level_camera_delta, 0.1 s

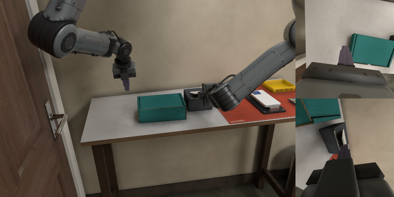R 220 454 976, -6 35 94, -2 -94 34, 0. L -123 407 996, -1 94 34, 100 0 4, 0. Base. Camera 565, -3 43 90, 100 7 0

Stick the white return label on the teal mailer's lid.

R501473488500500500500 L500500500 B500500500
